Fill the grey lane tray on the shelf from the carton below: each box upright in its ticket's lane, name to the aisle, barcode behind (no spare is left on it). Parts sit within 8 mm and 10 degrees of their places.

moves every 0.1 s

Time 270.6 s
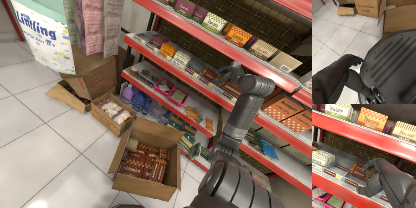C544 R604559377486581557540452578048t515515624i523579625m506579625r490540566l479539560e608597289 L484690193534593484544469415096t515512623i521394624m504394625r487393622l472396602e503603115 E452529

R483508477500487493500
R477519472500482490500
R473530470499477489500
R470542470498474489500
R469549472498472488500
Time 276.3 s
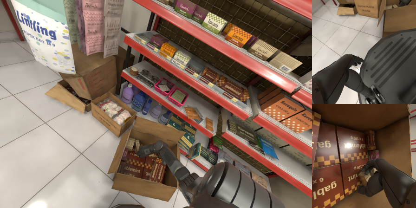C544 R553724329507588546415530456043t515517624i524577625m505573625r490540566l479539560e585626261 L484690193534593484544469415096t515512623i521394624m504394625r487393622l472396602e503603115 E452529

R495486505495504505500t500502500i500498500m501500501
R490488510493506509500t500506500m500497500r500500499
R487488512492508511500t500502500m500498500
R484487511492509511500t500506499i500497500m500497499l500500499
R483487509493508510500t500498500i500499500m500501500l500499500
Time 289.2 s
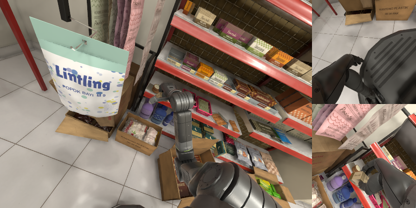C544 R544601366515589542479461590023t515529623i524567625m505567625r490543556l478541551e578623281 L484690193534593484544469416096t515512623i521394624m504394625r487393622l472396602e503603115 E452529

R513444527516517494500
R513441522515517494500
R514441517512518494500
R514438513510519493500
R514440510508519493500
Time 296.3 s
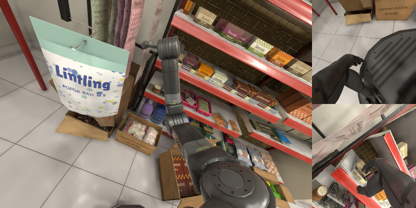C544 R541566394537581546509448585046t515516624i523577625m507577625r490541566l479539559e558598317 L484690193534593484544469415096t515512623i521394624m504394625r487393622l472396602e503603115 E452529

R497545455486483507500
R497548456486483507500
R498551457487483507500
R499552457488483507500
R500552459489483506500
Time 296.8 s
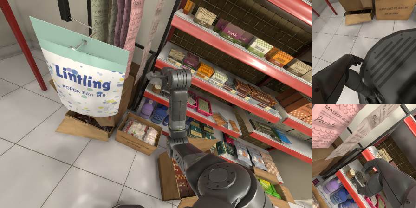C544 R539592372514593534486468594046t515516624i523577625m507577625r490541566l479539559e566617298 L484690193534593484544469415096t515512623i521394624m504394625r487393622l472396602e503603115 E452529

R499553460489483506500t500498500i500502500m500502500
R498553461489483505500
R498551462490483505500
R498545466491485504500
R498536471493488504500
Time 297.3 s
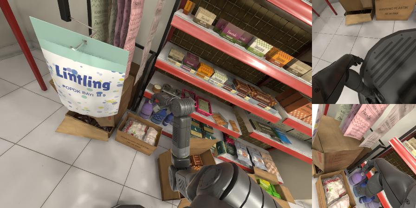C544 R537619352497598518460482590050t515514624i524579625m507579625r490541566l479539559e573628271 L484690193534593484544469415096t515512623i521394624m504394625r487393622l472396602e503603115 E452529

R498524479495492502500
R498515486496496501500
R499506494498498501500
hold
hold
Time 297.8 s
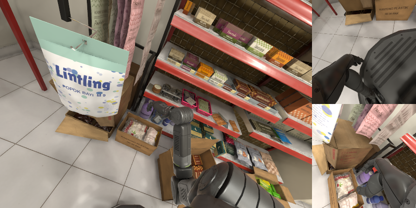C544 R537627346493599512453486587050t515514624i524579625m507579625r490541566l479539559e575630263 L484690193534593484544469415096t515512623i521394624m504394625r487393622l472396602e503603115 E452529

R500499500
hold
hold
hold
R500499500
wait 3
B497500501
B488498505
B476496510
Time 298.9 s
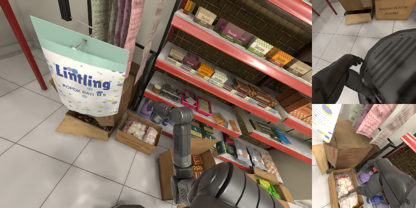C544 R537627345494599512454486588050t515514624i524579625m507579625r490541566l479539559e576629262 L485690192534593484544469416096t515512623i521394624m504394625r487393622l472396602e504603114 E452529

B463494515
B452493519
B444491523
B438490526
B435489527
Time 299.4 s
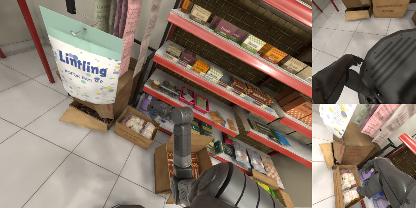C544 R537627346493599512454486587050t515514624i524579625m507579625r490541566l479539559e575630263 L484690193534593484544469415096t515512623i521394624m504394625r487393622l472396602e504603115 E452529

B434489527
B437490526
B443491524
B450492521
B461494516
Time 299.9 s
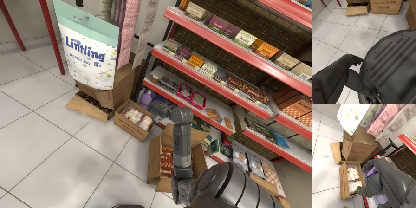C544 R536627346493599512453486587050t515514624i524579625m507579625r490541566l479539559e575630263 L484690193534593484544470415096t515512623i521394624m504394625r487393622l472396602e503603115 E452529

B473496511
B485498506
B493497503
B492491503
B483482507
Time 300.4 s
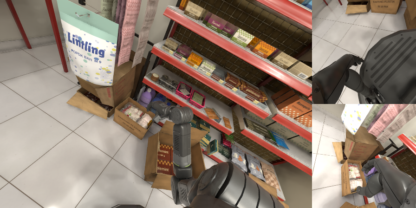C544 R537627346494599512453486587050t515514624i524579625m507579625r490541566l479539559e576629263 L485690193534593484544469415096t515512623i521394624m504394625r487393622l472396602e504603115 E452529

B473472512
B465465516
B459459518
B455455519
B453452521
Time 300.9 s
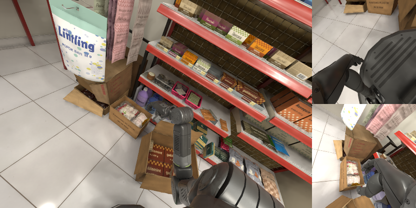C544 R537627346494599512454486587050t515514624i524579625m507579625r490541566l479539559e579630263 L485690193534593484544469415096t515512623i521394624m504394625r487393622l472396602e508603115 E452529

B454452521
B455454520
B458458518
B464464516
B471470513
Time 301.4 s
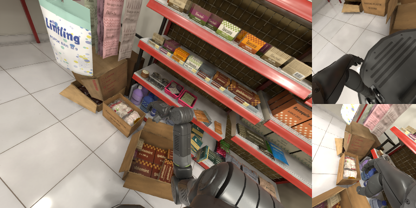C544 R536627346493599512454486587050t515514624i524579625m507579625r490541566l479539559e577630263 L484690193534593484544470416096t515512623i521394624m504394625r487393622l472396602e506603115 E452529

B479479509
B488488505
hold
hold
hold
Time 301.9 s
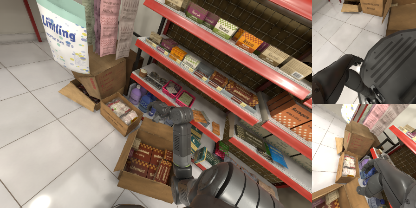C544 R536627346493599512453486587050t515514624i524579625m507579625r490541566l479539559e575630263 L484690193534593484544469415096t515512623i521394624m504394625r487393622l472396602e503603115 E452529

hold
hold
hold
hold
R500502499500498499500
R501505498501495498500
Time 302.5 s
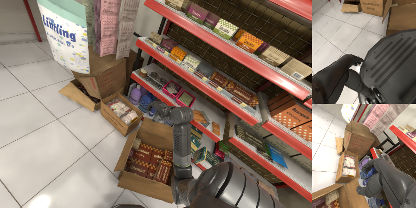C544 R537627346494599512453486587050t515514624i524579625m507579625r490541566l479539559e576630263 L484690193534593484544469415096t515512623i521394624m504394625r487393622l472396602e503603115 E452529

R501511498501490498500
R502517497501485497500
R503523496501479496500
R505528495501475496500
R507531495500472497500e525489498
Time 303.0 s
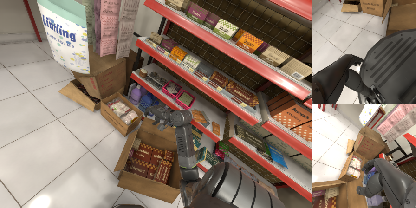C544 R538636344496599512432488572050t515514624i524579625m507579625r490541566l479539559e585627260 L484690193534593484544469415096t515512623i521394624m504394625r487393622l472396602e503603115 E452529

R508533494500470496500e523489502
R510533493501470496500e521489504
R511535493501471495500t500502500i500498500m500498500e518489506
R512536493503471495500t501505500r500500499
R511537492504471494500t500502500r500499500
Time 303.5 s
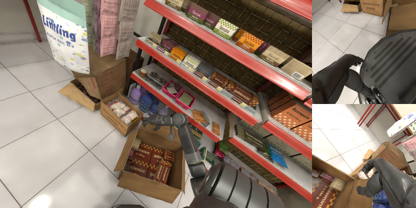C544 R543654341498599512404494528049t515515624i523579625m507579625r490541566l479539559e595621262 L484690193534593484544469415096t515512623i521394624m504394625r487393622l472396602e503603115 E452529

R512538491506471493500
R511538491508472493500
R511540491509472492500t500499500
R509540491510472492500e501499503
R507540492511473491500
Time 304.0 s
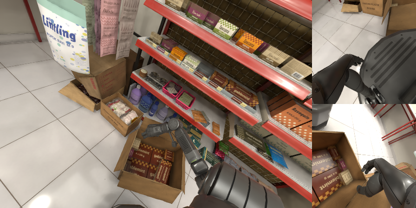C544 R549677337502597526404509473046t515516624i523577625m507577625r490540566l479539559e599618265 L484690193534593484544469415096t515512623i521394624m504394625r487393622l472396602e503603115 E452529

R504540492512473491500t500501500i500498500m500498500
R502539493512473491500t500505500r500500499
R500537493512474491500t500501500m500499500r500501500
R496536494512475491500
R493533496511476491500
